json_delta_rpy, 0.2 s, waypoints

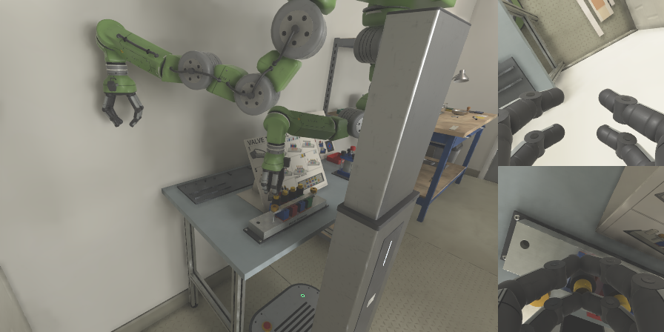R 195 120 126, -1 0 -100, 42 -91 -1, 0, tips 19 -7 146, 18 6 146, -18 6 144, -18 -5 144. L 560 478 343, 0 -1 -100, 51 86 0, 30, tips 19 23 147, 18 -23 147, -18 -23 146, -18 23 147. Base. Camera -329 688 551, 69 -60 -40, -64 -77 4

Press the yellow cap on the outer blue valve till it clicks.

{"right": {"position": {"x": 0.0, "y": -1.2, "z": -8.4}, "rotation": {"roll": -0.1, "pitch": -0.6, "yaw": 0.0}, "thumb": {"thumb_x": 0.0, "thumb_y": 2.8, "thumb_z": -1.3}, "index": {"index_x": 0.0, "index_y": -3.7, "index_z": -1.6}, "middle": {"middle_x": 0.0, "middle_y": -1.0, "middle_z": 1.0}, "ring": {"ring_x": 0.0, "ring_y": 0.7, "ring_z": 0.8}}, "left": {"position": {"x": 0.3, "y": 0.6, "z": -0.1}, "rotation": {"roll": -0.1, "pitch": 0.0, "yaw": 0.0}, "thumb": {"thumb_x": 0.0, "thumb_y": -0.4, "thumb_z": 0.0}, "index": {"index_x": 0.0, "index_y": -0.1, "index_z": -0.1}, "middle": {"middle_x": 0.0, "middle_y": 0.2, "middle_z": -0.8}, "ring": {"ring_x": 0.0, "ring_y": 0.0, "ring_z": 0.1}}, "base": {"forward": 0.0, "left": 0.1, "turn_left": 0.0}}
